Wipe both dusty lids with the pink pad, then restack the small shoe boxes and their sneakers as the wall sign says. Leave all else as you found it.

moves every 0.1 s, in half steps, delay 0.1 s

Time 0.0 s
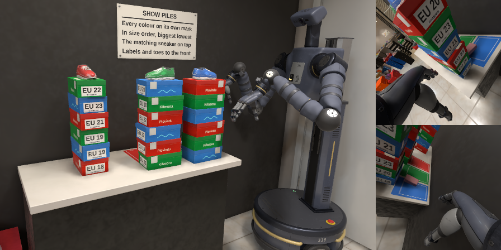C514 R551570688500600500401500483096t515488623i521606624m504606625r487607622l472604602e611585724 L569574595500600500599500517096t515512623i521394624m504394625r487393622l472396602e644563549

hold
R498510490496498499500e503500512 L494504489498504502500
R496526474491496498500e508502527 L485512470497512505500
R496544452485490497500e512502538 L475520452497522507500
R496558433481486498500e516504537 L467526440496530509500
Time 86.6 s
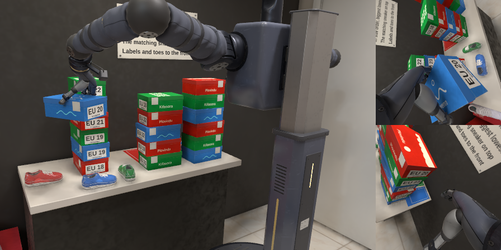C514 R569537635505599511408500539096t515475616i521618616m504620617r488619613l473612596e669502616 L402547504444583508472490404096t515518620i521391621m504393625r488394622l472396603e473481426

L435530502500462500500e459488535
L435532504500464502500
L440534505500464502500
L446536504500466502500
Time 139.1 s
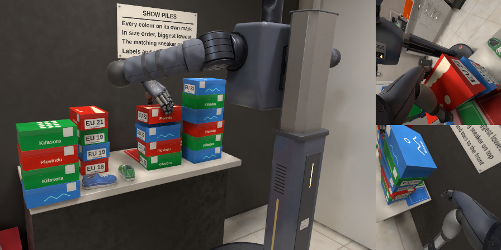C514 R569537635505599511408500539096t515475616i521618616m504620617r488619613l473612596e669502616 L469563581525591533434491575096t517514621i521388620m504391624r488392621l472396602e442521508

L485490489500464500500e489488457
L485492489500464500500t495491501m500510501r500507502
L483490487500464500500
L481488486502464498500t494492501i501508503
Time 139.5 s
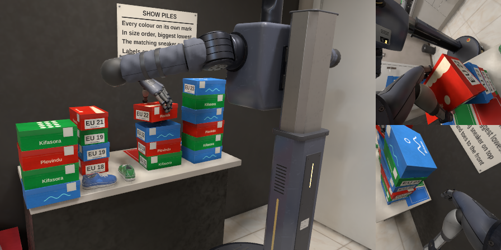C514 R569537635505599511408500539096t515475616i521618616m504620617r488619613l473612596e669502616 L466561579514591539416491553096t516513621i521388620m505391624r488392621l472395602e440519498

L474482483502462500500
L469478480500462500500
L460470478500464500500
L449462474500464500500
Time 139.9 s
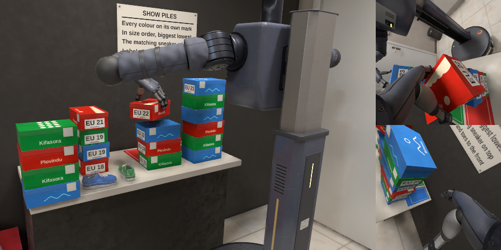C514 R569537635505599511408500539096t515475616i521618616m504620617r488619613l473612596e669502616 L458556575501591542403491524096t515514621i522389620m505392624r487392621l472395602e439516487

L437456473500464500500
L426454471500464500500
L416456473500464500500
L411464476500464500500t496493501m500510502e502476471
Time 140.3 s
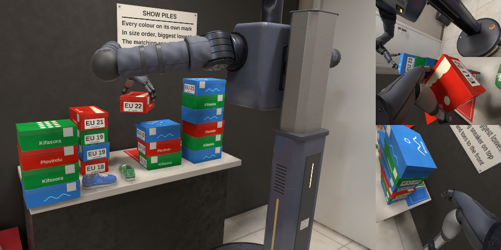C514 R569537635505599511408500539096t515475616i521618616m504620617r488619613l473612596e669502616 L443548569491591541400491499096t515514621i522389620m505392624r487392621l472395602e439511477

L406474481500464500500e502480479
L405482486500464500500e500488492
L406490490500462500500
L406498492500462502500
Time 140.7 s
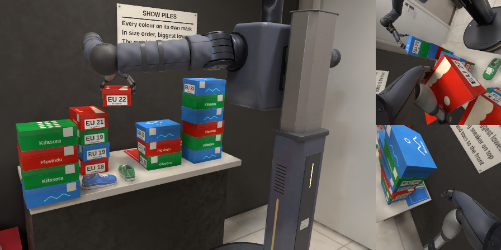C514 R569537635505599511408500539096t515475616i521618616m504620617r488619613l473612596e669502616 L419543565480591536406492467096t514515621i522389620m505392625r487392622l472395602e439508475

L407506493500464502500
L411510497500466502500
L430518499498474502500
L455522499498482502500
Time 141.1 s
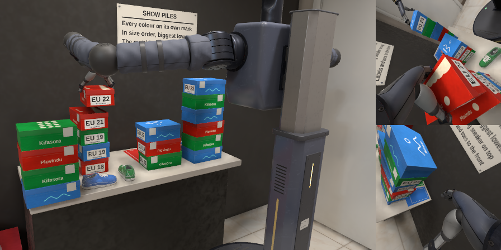C514 R569537635505599511408500539096t515475616i521618616m504620617r488619613l473612596e669502616 L400546563471591529417491445096t514515621i522389620m505392625r487393622l472395602e439509478

L480514500
L496502499500498500500
L502498500
hold
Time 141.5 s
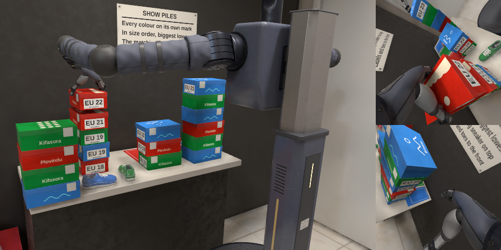C514 R569537635505599511408500539096t515475616i521618616m504620617r488619613l473612596e669502616 L397548563470591528419491442096t514515621i522389620m505392625r487393622l472395602e439510479

L500498500500500502500t497492501r500507502
L500498500
L502504498
L499512496
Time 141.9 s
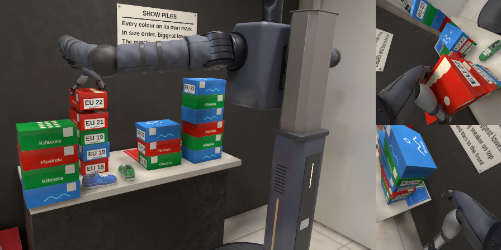C514 R569537635505599511408500539096t515475616i521618616m504620617r488619613l473612596e669502616 L397548564469591528419490442096t515514621i522389620m505392625r487393622l472395602e439510479

L499516496500502500500t499496501i500504502m500505501r500504501
L500510498t500501500i500500501m500500501r500499500
L500506500t500502499i500499499m500498499r500498499l500498499
Lt499502498i500498498m500497498r500497498l500496498
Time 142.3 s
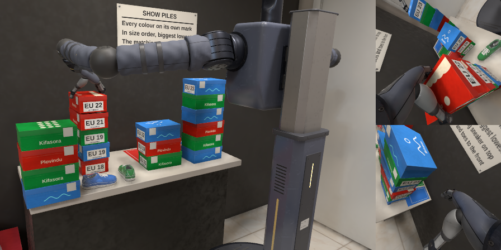C514 R569537635505599511408500539096t515475616i521618616m504620617r488619613l473612596e669502616 L396551563469591528419490443096t515517620i522387620m505391625r488392622l472395602e439511479

L502502500t500502498i500498497m500496497r500496498
Lt501505497i500493495m500491493r500492495l501494496
Lt500506497m500492494r500493495l500491493
Lt497505498i499497499r500493495
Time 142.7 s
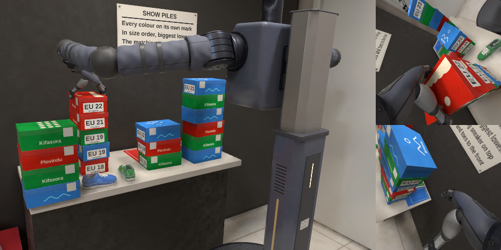C514 R569537635505599511408500539096t515475616i521618616m504620617r488619613l473612596e669502616 L397551563469591528419490443096t516522617i522381615m505383619r487384617l472388597e439511479

Lt499503499i499501502m499498499
R487494499498504500500 L502486500i500501502
R466486493496510499500 L504464501500502500500
R440476486492518500500 L513452505502510500500e497482505
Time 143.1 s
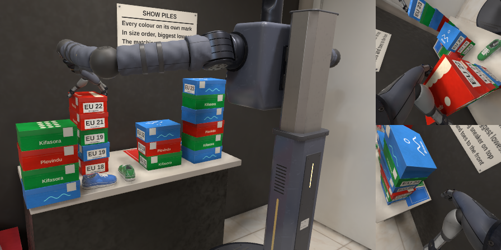C514 R567536634505599510409500541096t515475616i521618616m504620617r488619613l473612596e665503620 L397549563469591528419490443096t514525616i521381616m504381617r487380614l472384593e439510479

R418468479490524500500 L527454511502518500500e496484509
R406464471492526500500 L540466514500526500500e497490513
R404464461492526500500 L551480518502534500500
R408466452494528501500 L555490519502538498500
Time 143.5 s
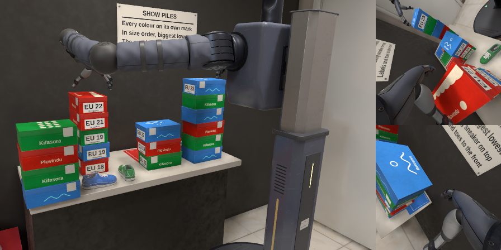C514 R549529629506600502418504557096t515475616i521618616m504620617r488619613l473612596e637503635 L404540566474590534410491457096t515525616i521381617m504381617r487380614l472384593e438508481

R412470443497530505500 L555496519502538498500
R416478434499530504500e365466517 L555500519504538499500e501504512
R421486427498530502500e369442501 L555504519503538497500
R434492432498528502500e394430490 L551504518503536497500
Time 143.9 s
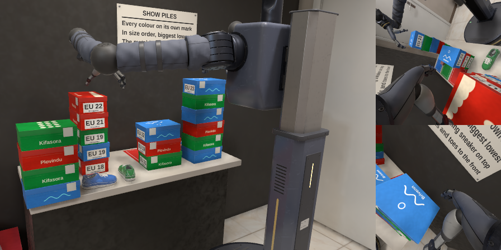C514 R530524615504600498432504574096t515475616i521618616m504620617r488619613l473612596e607495639 L417540570486590542402492484096t515525616i522381617m504381617r487380614l472384593e438508485

R452498447497522503500e423440484 L548506516503536497500
R472500467496514501500e454462487 L544506513503536495500
R491500488498506500500 L535504511507536492500
L538508504507534494500
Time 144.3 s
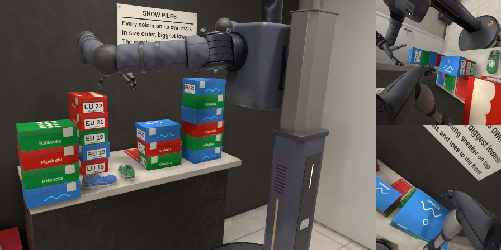C514 R520523605503600496444505583096t515475616i521618616m504620617r488619613l473612596e596486636 L429541574504588547401496516096t515525616i522381617m504381617r487380614l472384593e438510491

L553514499508534498500
L571518497508534500500
L586522500506534501500
R500500500 L597524502505536503500
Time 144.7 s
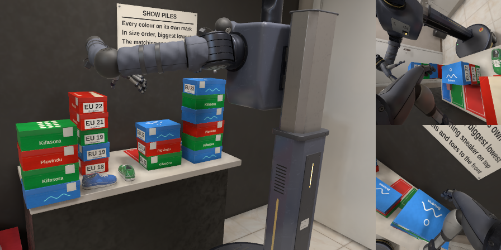C514 R520523605503600496444505583096t515475616i521618616m504620617r488619613l473612596e596486636 L441544574515585550408495538096t515525616i522381617m504381617r487380614l472384593e438513491

L599524505505538503500
L590522507505532503500
L569516506504524501500
L541510501502516500500
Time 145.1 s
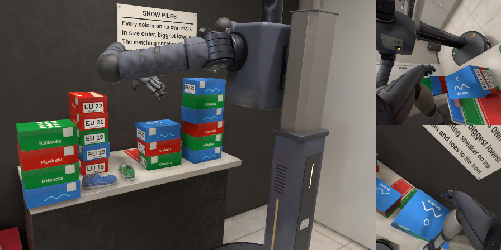C514 R520523605503600496444505583096t515475616i521618616m504620617r488619613l473612596e596486636 L462549575525584547420490560096t515525616i522381617m504381617r487380614l472384593e439517494

L516504501
hold
hold
R500522500e504494499
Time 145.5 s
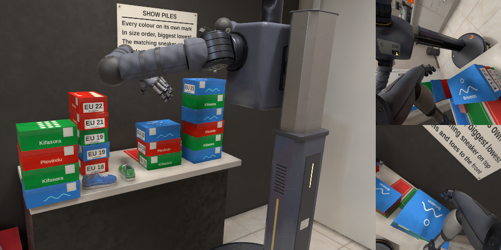C514 R520523605503600496444505583096t515475616i521618616m504620617r488619613l473612596e596486636 L466550575528584547423490564096t515525616i522381617m504381617r487380614l472384593e439518495

R500542498t500502501i500498502m500496503r500497503l499493506e506496501
R500544500t500505503i500497503r500496503l499489507e502508502
R500538500i500496503m500495503r500496503e500514502
R500528500t501504502i500494503m500495503r500495503l500495503
